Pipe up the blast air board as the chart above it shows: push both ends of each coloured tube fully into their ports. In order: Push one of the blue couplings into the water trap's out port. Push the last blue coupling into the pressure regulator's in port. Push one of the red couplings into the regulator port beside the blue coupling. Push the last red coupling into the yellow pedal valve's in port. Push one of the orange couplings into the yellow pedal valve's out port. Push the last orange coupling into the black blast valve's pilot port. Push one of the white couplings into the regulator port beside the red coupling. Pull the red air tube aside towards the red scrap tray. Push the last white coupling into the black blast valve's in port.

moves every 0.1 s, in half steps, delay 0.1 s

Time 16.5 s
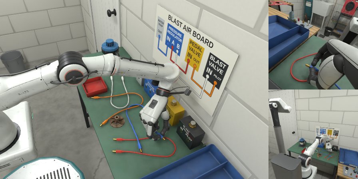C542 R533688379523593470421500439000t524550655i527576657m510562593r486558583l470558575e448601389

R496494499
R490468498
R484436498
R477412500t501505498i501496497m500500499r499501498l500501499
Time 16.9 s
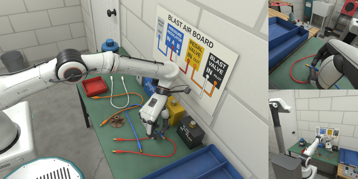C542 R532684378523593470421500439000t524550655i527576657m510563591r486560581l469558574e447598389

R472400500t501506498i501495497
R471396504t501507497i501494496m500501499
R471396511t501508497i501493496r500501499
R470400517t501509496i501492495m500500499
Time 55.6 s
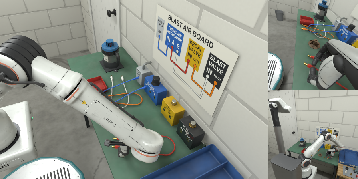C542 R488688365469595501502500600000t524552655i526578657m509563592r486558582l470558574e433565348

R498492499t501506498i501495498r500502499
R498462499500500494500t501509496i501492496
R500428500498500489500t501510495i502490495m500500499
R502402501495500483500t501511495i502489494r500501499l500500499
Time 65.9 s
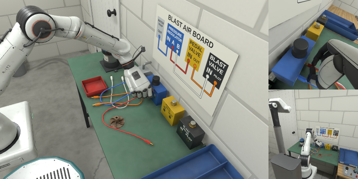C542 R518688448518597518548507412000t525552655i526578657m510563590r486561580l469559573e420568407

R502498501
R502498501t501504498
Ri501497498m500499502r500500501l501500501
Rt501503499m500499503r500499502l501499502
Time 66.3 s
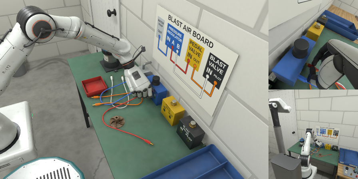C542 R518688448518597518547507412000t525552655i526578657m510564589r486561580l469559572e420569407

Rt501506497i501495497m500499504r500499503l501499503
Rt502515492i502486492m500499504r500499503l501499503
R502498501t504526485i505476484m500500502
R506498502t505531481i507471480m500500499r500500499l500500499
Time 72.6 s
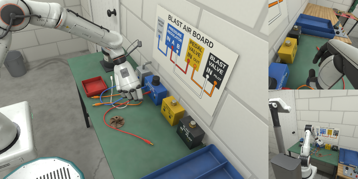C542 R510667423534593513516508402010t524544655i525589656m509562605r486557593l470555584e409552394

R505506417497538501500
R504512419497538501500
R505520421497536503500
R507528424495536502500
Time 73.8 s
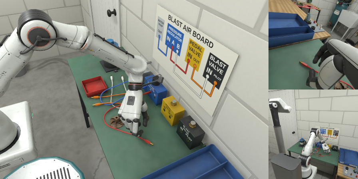C542 R513684386528595488459500409010t524544655i525589656m509562605r486557593l470555584e428565390

hold
hold
hold
R497500501
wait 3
R509512482500508500500
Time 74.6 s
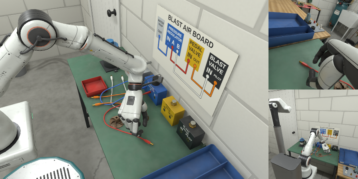C542 R513685386528595487459500409010t524544655i525589656m509562605r486557593l470555584e428565390

R519528466499516502500
R522538463499518502500
R517536472500514500500
R509532482501508498500
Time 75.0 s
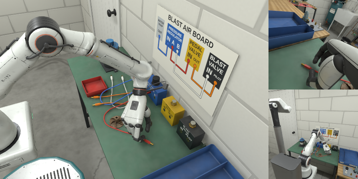C542 R516690381526595484450499413010t524544655i525589656m509562605r486557593l470555584e434572389

R503528491501504498500
R499526496
R499524497
R498512499
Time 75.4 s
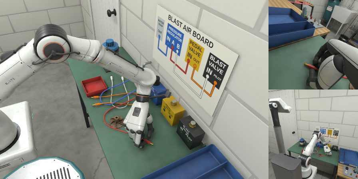C542 R518697378526595483447500415010t524544655i525589656m509562605r486557593l470555584e437577389

R498504499
hold
Ri499501501
Rt500502501i500498501
Rt500504501i500496501
hold
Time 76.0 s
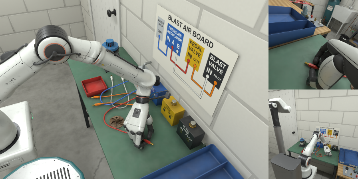C542 R518698378526595484447500415008t525545654i525588656m509562605r486557593l470555584e438577389

Rt499503500i500495500
Rt499502500i500495500
Rt499502500
Rt500502501i501496501
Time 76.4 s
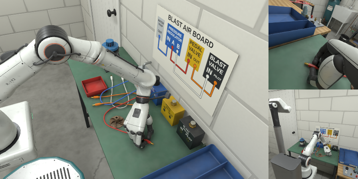C542 R518698378526595484447500415001t525550654i526582656m509562605r486557593l470555584e438577389

Rt500503501i501496501
R497502497t500499500i499500500
R497498497t500502499i500498498m500500499r499500499l501500499
R499492497m500500496r499501497l501501497
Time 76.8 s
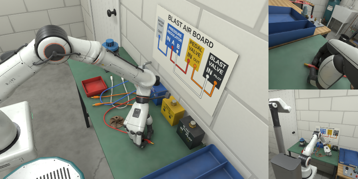C542 R518698378526595484447500415000t525550654i526580657m509562605r486557593l470555584e438577389

R498482499t500504499i501497499r500500496l501501497
R498476499m500500496r500500496l500501497
R498472499t500503499i500497499m500500495r500500496l500500497
R498472499r500500496l500501497
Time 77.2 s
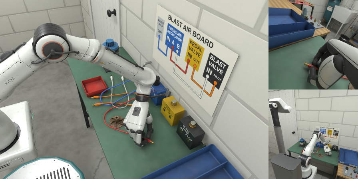C542 R518694378526595484447500415000t525552654i527579656m509562600r486557589l470557580e437576389

R498472499t500503499m500500496r500501496l501501497
R498472499m500500496r500501496l501501497
Rm500500496r500501496l500501497
R498494499m500501496r500501497l500501497
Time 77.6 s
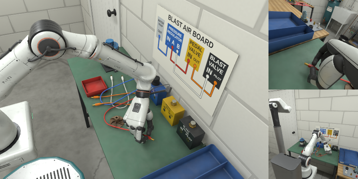C542 R518689378526595484447500415000t525552654i526579656m509562594r486558584l470558576e435572388

hold
Rm500501498r499502498
R500494500
R502470507500496500500
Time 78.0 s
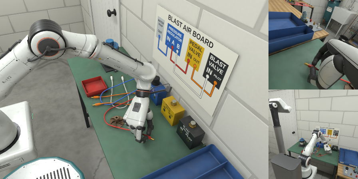C542 R518689378526595484447500415000t525552654i526579656m509563591r486559581l469559574e435572388

R505444517500490500500
R506430530500480500500t500504499i500496499r500501499l500500499
R507436539500470500500t501505498i501495498
R508456541500466500500t501506498i501494498m500501499r500501499
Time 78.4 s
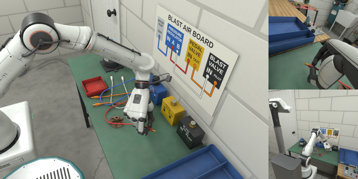C542 R519677383528595487457500410000t525552654i526579657m509563590r486560580l469559573e431567388

R506476543500464500500t500507497i501493497
R506492541500464500500i501493496l501501499
R505498538500464500500
R504506536500464500500t501507496
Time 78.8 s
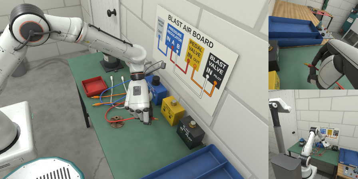C542 R521673393530595495483500401000t525552654i526578657m509564589r486561580l469559572e424561390

R502510535500466500500t501508496i502492496
R505516534500464500500
R505518532501464498500
R505520527503464499500
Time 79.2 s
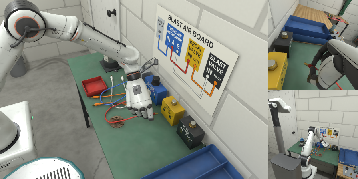C542 R522676401530596502510499401000t525552654i527578657m509564589r486561580l469560572e421559391

R507522528502464501500
R513528528500464500500
R518532528500468500500
R521536523502478501500
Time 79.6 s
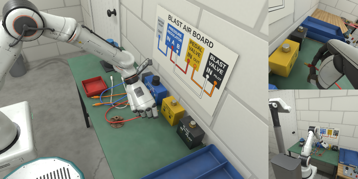C542 R525682408527596510536499407000t525552654i527578657m509564589r486561580l469560572e420558391

R524530517503488499500
R516518508
hold
Rt500507497i500494497m500500499r500501499
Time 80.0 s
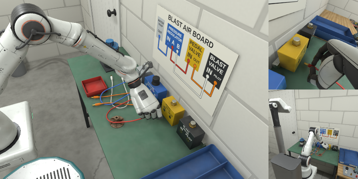C542 R529688412526596513544500410000t525552654i527578657m509564589r486561580l469560572e424562393

Rt500504498i500496498
Rt500503498i500497498
R500498500m500500501r499500500l500499501
R508498503499500504500r499500501
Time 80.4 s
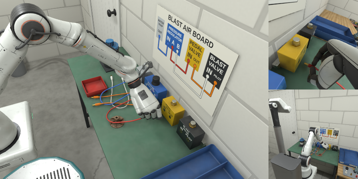C542 R529688412527595513543500410000t525552654i526578657m509564589r486561579l469560572e423562393

R514498507495498507500
R518498509495498507500
R514498507498500506500
R509498503
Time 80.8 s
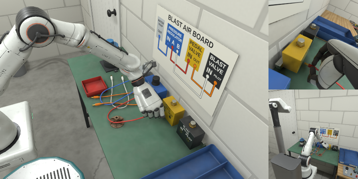C542 R532688413522597511544500410000t525552654i526579656m509564589r485561580l468559573e426565394

R508498503t501505498i501496498
R508498503t501504498r500500499
R509498503i500497499
hold
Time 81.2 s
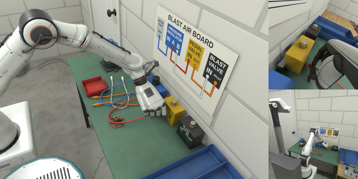C542 R534688414521597511544500410000t525552654i526578656m509564589r485561580l468559573e427567395

hold
Rr500500501
hold
R501498498t500503499m500499501
R502498501t500502499i500498499m500499502r500499501l501500501
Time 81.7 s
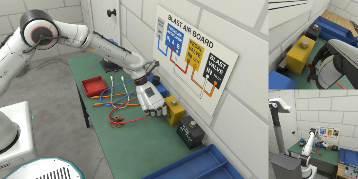C542 R535688414522597511544500410000t525552654i526579657m509564589r485561580l468559573e428567395

Rm500499504r500499502l502499502
R502498501i500499499m500499504r500499503l501499503
Rm500500504r500499503l501499503
Rm500500503
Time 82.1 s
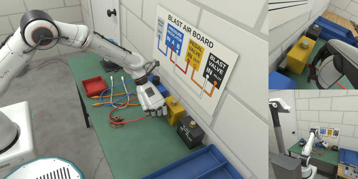C542 R535688415522597511544500410000t525552654i526579657m509562593r486560583l469558575e428567395

hold
Rt501503499i501497499m500500502r500499502l501500501
Rt501507497i501493497m500500501r500500501
R500498500t502512494i502488494m500500498r500500499l501500499
R503498503t502514493i503486492m500500496r500501496l500501497
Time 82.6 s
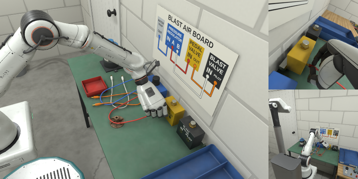C542 R535688415522597511544500410000t525552654i526579657m509562597r486559586l470557578e428568395

R507498505t502516492i503485491m500500496
R512498509t503519490i504482489m500501496r500501497l500501497
R515496512t504522488i504480487r500501497l500501498
R517498511506498502500t504525486i505477485m500501498
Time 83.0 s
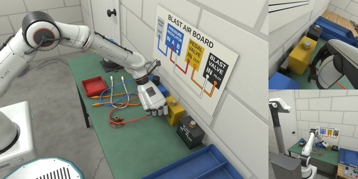C542 R537688416522597511544500410000t524553654i526578656m509563591r486560581l469558574e429569395

R516496510511498504500t505528483i506474482r499501498
R515494512513498505500t506530481i507472480m500501499
R514494514513498505500
R514496514512496507500t507529482
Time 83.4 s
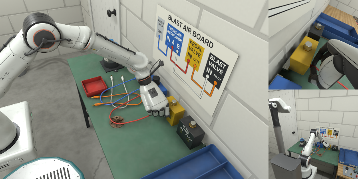C542 R537688416518597518543508410000t522553654i526579656m509564589r485561580l469559573e430569394

R517498512513496505500
R518498509513498505500
R513496505512498507500
R512494509
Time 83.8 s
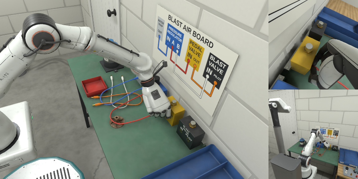C542 R538688417514595527542518411000t522553654i526579656m509564589r485561580l468559573e431569391

R512494513
hold
hold
R504496506t506526484i506474482m500500499r500501499l501501499
R498498499t506522487i505478486m500500498r500502498l500501498
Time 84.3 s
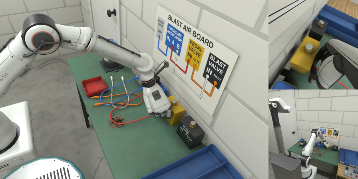C542 R539688417513595528542521412000t522553654i526579656m509564589r485561580l468559573e431569390

R495498496t505518490i504482489m500501496r500501497l500501498
R493498495t504514493i503486492r500501497l500501497
Rt503510495i502490495m500501497r500501497
Rt502506497i501494497m500501497r500502497l500501498
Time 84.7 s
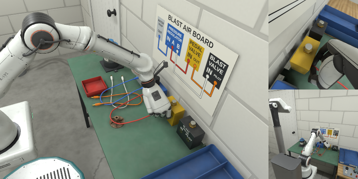C542 R538688417513595529543520412000t523553654i526578656m509565586r486562577l468561570e430567390

Rt501502498i500497498m500501500r499502499l500501500
Ri500497499m500499503r499500502l501499502
Rt500502499i500498499l501499502
Rt500501500i500499500m500500499r500500499l501500500
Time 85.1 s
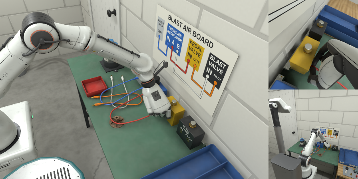C542 R538688416513595529543520412000t524552654i526578656m509566585r485562576l467561569e430567390

R496498499t499500500i500501500m500501497l500501498
Rt500499500i500502500
Rt500498500i500502500r500500499
Rt500497500i500503500
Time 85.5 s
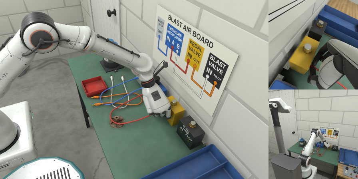C542 R538688416513595529543521412000t524551655i526579656m509566584r486562576l467562569e430567389

Rt500495500i499506500m500498506r500498504l501497504
Ri499507500m500496510r500496511l502496508
Rm500497515r500497509l502496511
Rm499501510r500498511l501499506
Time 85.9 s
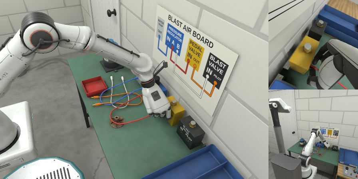C542 R538688416513595529543521412006t524546654i525586656m509563590r486559581l468558573e430567390

Rm499500509l501500502
R498494499m500500503r500500506l501500502
R496490499m500500503r500500503
R491484497496500494500m500500503r500500502l500500502
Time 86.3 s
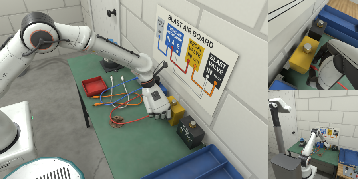C542 R538687416513595529543521412008t524545655i525588657m509562602r486557592l469557579e430567389

R486478497491502488500l500500502
R480470497487502483500m500500502l500500502
R477468494485502482500l500500502
R475470493485502482500l501499502
